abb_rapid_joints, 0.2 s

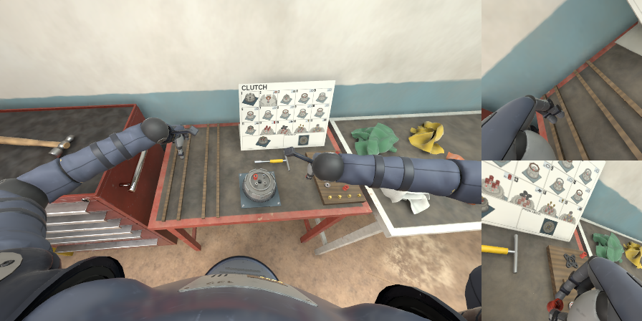R joints 75 51 -104 123 31 -85 109, 471 -221 927, 0 0 -100, 90 -44 0, 5, tips 15 33 124, 16 59 125, 7 46 63, -10 43 56, -22 41 51. L joints 45 54 -59 106 33 -69 60, 561 276 928, 0 0 -100, -99 -15 0, 84, tips 15 3 125, 24 -97 126, 6 -97 125, -10 -40 66, -22 -39 60. Torso joints 774. Base. Camera 123 6 1475, 58 5 -82, 8 -100 0
T_ROB_R: MoveAbsJ [75.4,51.4,-104.4,123.4,31.4,-84.8,109.4], vmax, fine, tool0;
T_ROB_R: g_MoveTo 4.6;
T_ROB_R: Set_thumb [14.8,32.7,124.2];
T_ROB_R: Set_index [16.1,59.1,125.4];
T_ROB_R: Set_middle [6.8,45.5,62.6];
T_ROB_R: Set_ring [-10.1,42.5,55.9];
T_ROB_R: Set_little [-21.7,41.5,50.9];
T_ROB_L: MoveAbsJ [44.6,54.2,-58.7,106.2,33.0,-68.5,59.5], vmax, fine, tool0;
T_ROB_L: g_MoveTo 84.4;
T_ROB_L: Set_thumb [14.7,2.7,124.5];
T_ROB_L: Set_index [23.8,-96.6,125.5];
T_ROB_L: Set_middle [6.3,-96.8,125.4];
T_ROB_L: Set_ring [-9.9,-40.3,66.0];
T_ROB_L: Set_little [-21.6,-39.4,59.6];
Set_torso [774.2];
Set_base [0.0,0.0,0.0];

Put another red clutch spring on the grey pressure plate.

T_ROB_R: MoveAbsJ [74.1,40.6,-103.3,122.0,33.7,-94.2,117.8], vmax, fine, tool0;
T_ROB_R: g_MoveTo 0.0;
T_ROB_R: Set_thumb [15.8,44.8,120.3];
T_ROB_R: Set_index [17.5,47.6,121.7];
T_ROB_R: Set_middle [6.8,44.7,63.4];
T_ROB_R: Set_ring [-10.6,42.1,56.4];
T_ROB_R: Set_little [-21.3,41.5,50.9];
T_ROB_L: MoveAbsJ [44.6,54.2,-58.7,106.2,33.1,-68.5,59.5], vmax, fine, tool0;
T_ROB_L: g_MoveTo 84.0;
T_ROB_L: Set_thumb [14.7,2.2,124.6];
T_ROB_L: Set_index [23.7,-95.8,125.6];
T_ROB_L: Set_middle [6.2,-96.7,125.4];
T_ROB_L: Set_ring [-9.9,-40.3,65.7];
T_ROB_L: Set_little [-21.5,-39.4,59.4];
